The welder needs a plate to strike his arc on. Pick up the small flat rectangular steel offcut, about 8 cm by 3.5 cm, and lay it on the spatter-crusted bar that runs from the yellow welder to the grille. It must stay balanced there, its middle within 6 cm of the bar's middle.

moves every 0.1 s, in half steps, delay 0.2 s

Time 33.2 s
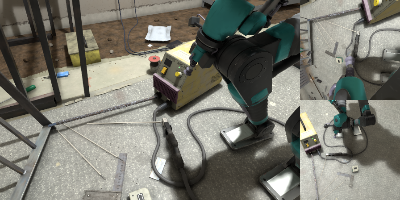C543 R526579360466594510583525550040e597522398

hold
Re485502520
Re458502549
Re439500564
Re431498561
Re428498556
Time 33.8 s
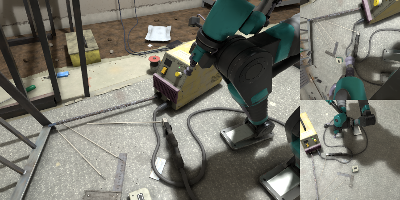C543 R526579360466593510583525550040e593523403

R500500500e425496549
Re423494542
Re423492535
Re423492529
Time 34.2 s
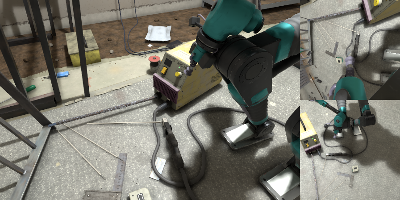C543 R527579360466593510583525550040e577522415

R494506494499498497500e434498514
R484522478499494491500e457514490
R477540463498490487500e468528468
R468556449496488486500e449534458
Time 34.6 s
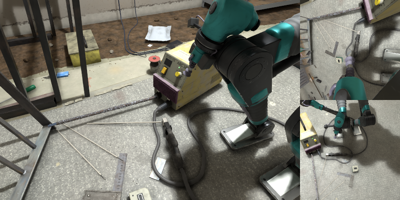C543 R526580359467594510583524551040e561521421

R463568446499488485500e438534452
R463574447499486485500e458536442
R467578449497486484500
R470580452497488484500
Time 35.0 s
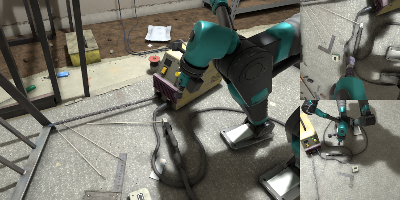C543 R518594348476597506580516558040e550528412

R472584457496488486500
R475586462496488486500
R477582467496488486500
R484576473499486485500
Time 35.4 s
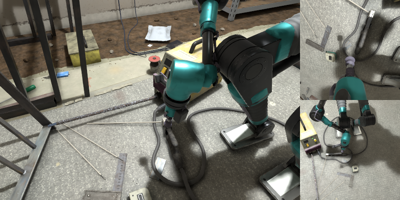C543 R512613337488599503575508566040e544535397

R487562481498488487500
R491544489497492491500
R494528494498494493500
R499512497
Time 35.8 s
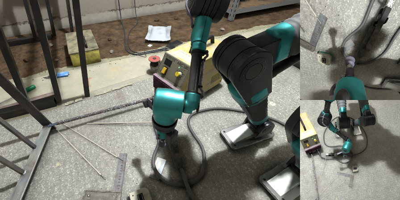C543 R508627332497600501570502572040e538538382

R500502500500500500500
hold
R500500500
R502504501
R502518501e503518497
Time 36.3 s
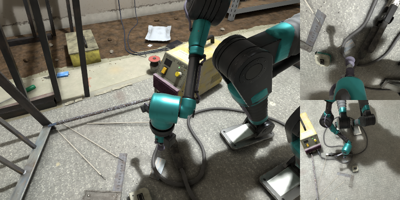C543 R507631331500600500568500573040e537538378

R502534501e505536497
R500544500e504542495
R498546499e502540488
R498540499e503536491
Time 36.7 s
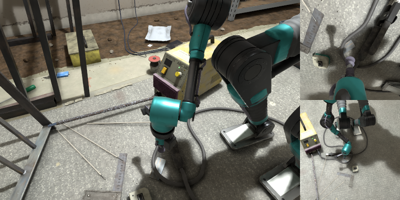C543 R508634331500600500568500573040e537542377

R498534499e503532492
R500528500e503528497
R500516500e504518501
R500504500e504506501
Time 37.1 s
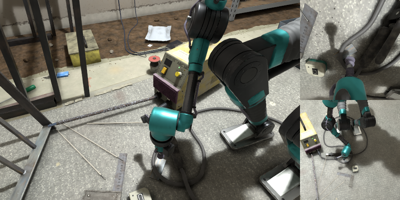C543 R507644331500600500568500573040e538550375

hold
hold
hold
R501520498
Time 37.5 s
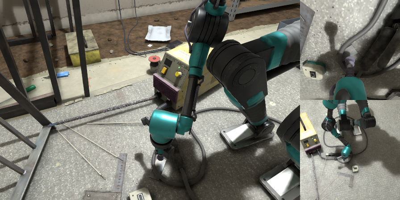C543 R507646331500600500568500573040e539553375

R501538498
R499538497
R500530500500500500460
R501524498
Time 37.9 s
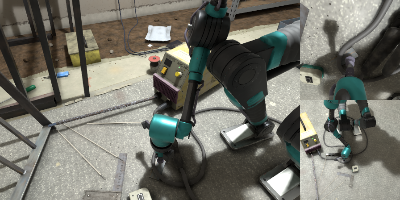C543 R508652331500600500568500573040e538553370

R501518498
R500508500
hold
hold
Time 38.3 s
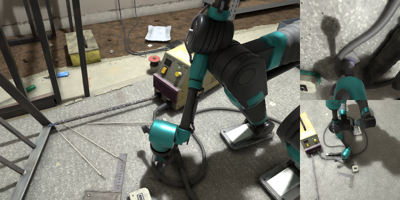C543 R507656331500600500568500573000e537552361

hold
hold
R504498506500486500500
R509496510500470500500
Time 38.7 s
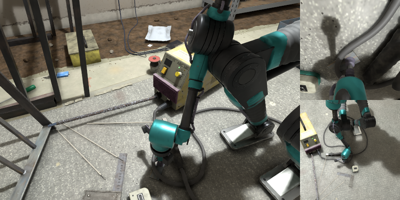C543 R507656331500600500568500573000e537552360

R511496510500464500500
R513496511500464500500
R511494512500464500500e492500537
R509490510498464499500e490498537
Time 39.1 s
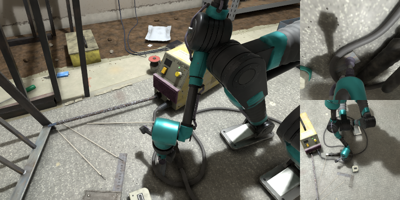C543 R509656333500600501550500586000e537552365

R506480506498474499500e493498540
R502470501
R495458503497506501500
R490448509500518500500
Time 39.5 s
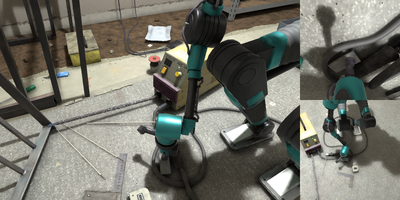C543 R511653335500600500530500595000e536552373

R484450516500526500500
R483460520500530500500
R487476513500520500500
R496494505501508498500
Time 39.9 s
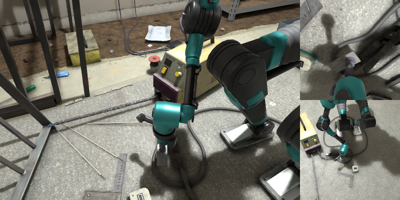C543 R509642337500600500544500590000e536550385

R500500500
hold
R497498501499502502500
R487494519501512503500
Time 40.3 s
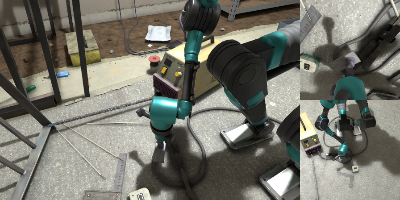C543 R508640338500600500550500587000e536550387

R475490538501524504500
R460486556501530504500
R451484570503534505500
R447486577502536507500
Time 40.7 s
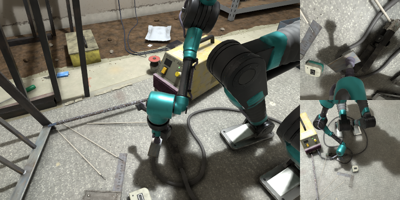C543 R504638344498600501560501580000e536549390

R445488576502536507500
R446492579504534506500
R446494579504534506500
R445496576502536507500
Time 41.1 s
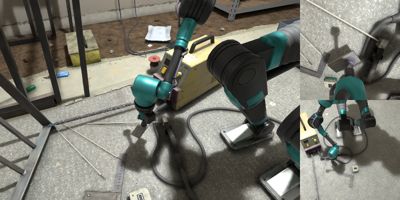C543 R492636361494600504580503560000e535545399

R444500578502536507500
R447504577502534507500
R447508575502534507500
R452512568503536505500
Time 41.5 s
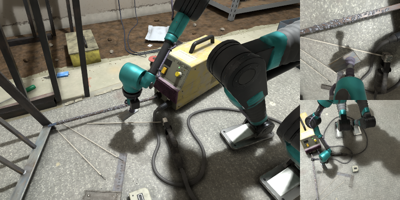C543 R479635379491599508593506536000e532543402

R460516556504534506500
R471516541503526505500
R482512528503520505500
R491506514
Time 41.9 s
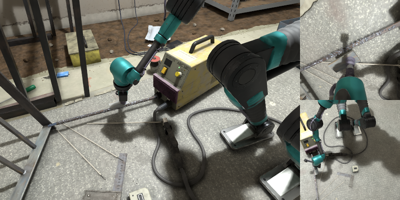C543 R470638392489599511599509514000e526543398

hold
R500500500500500500500
hold
R501502498
R500514500
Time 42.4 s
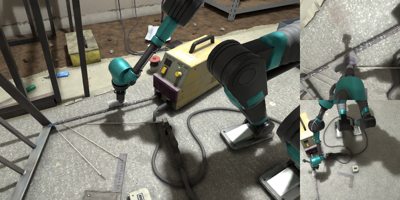C543 R468640396488598513599511505000e524544394

R499524502
R500522500500500500500
R500516500
R500510500
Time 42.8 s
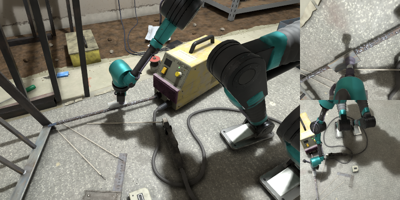C543 R468643396489598513599511505000e522544389

R500506500
hold
hold
R498500499
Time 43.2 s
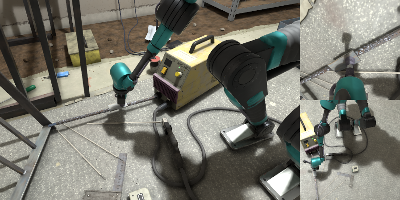C543 R468645396489598513599511505000e518545382

hold
hold
R500500500500500500530
hold
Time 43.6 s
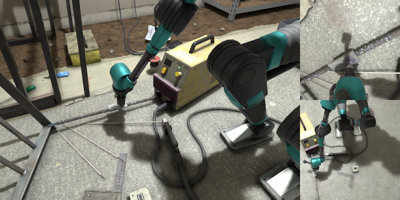C543 R467646396489598513599511505000e518544381

hold
hold
R502500501
R502496501
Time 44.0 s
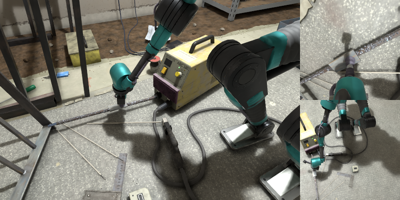C543 R467646396489598513599511505040e517544380

R502488501499500502500
R502472501502500513500
R502454501506498525500
R503446499506498532500
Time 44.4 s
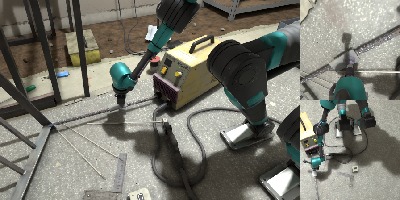C543 R468644396488598513599511505040e520545386

R507446498506498534500
R509446497506498534500
R512446496506498534500
R516446495506498534500e567498520
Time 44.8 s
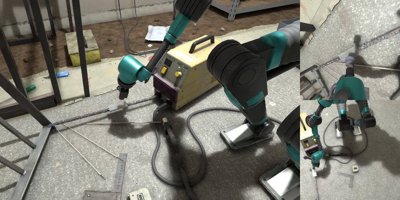C543 R469633395467593518595532507040e535543403

R519448494506498532500
R522452492506498532500
R523454493506498534500
R521460494506498532500
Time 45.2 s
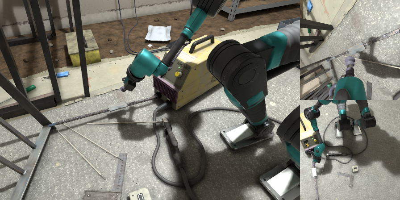C543 R472621394446581521584553510040e549542409

R516472495506498527500
R512486496502500518500
R505496497502500507500
hold
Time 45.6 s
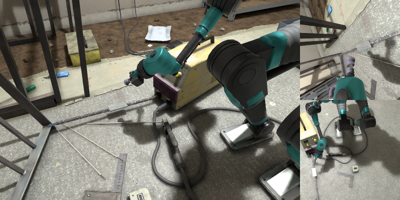C543 R476612393429566523570570514040e561542409

hold
hold
hold
hold
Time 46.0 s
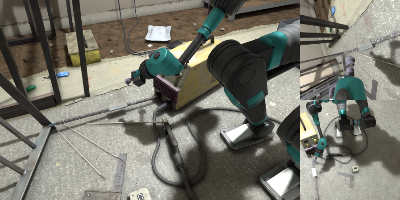C543 R477611393427564524567572514040e562542409

hold
hold
hold
hold
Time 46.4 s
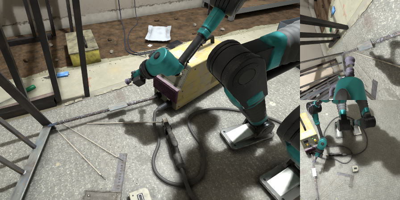C543 R477611393427564524567572514040e562542408

hold
hold
hold
hold
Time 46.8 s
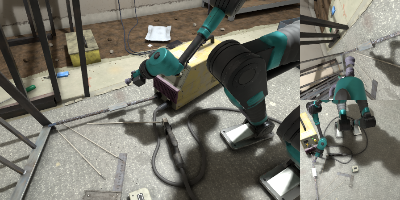C543 R477611393427564524567572514040e562542408

done
